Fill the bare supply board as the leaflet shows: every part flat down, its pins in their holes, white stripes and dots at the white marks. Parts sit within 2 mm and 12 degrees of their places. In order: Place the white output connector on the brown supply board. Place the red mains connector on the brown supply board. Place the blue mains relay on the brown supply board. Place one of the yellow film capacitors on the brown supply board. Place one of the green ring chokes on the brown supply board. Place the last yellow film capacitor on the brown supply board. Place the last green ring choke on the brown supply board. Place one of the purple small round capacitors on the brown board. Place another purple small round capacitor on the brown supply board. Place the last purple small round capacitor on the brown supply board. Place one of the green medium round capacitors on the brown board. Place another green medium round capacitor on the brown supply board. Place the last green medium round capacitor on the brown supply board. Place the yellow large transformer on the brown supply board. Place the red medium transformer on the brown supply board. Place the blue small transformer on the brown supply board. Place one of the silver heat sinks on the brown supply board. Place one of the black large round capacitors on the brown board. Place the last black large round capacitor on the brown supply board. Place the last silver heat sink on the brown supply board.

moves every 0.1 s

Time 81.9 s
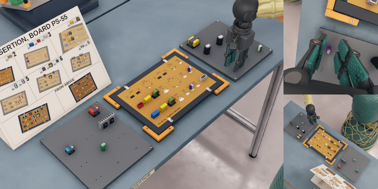C546 R585761537500600500429500570027e705694541

hold
hold
R500500500
hold
R499501500
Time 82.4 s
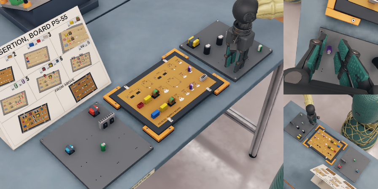C546 R586761538500600500429501570027e705694541

R499506499
R499512499
R500512500
R500508500
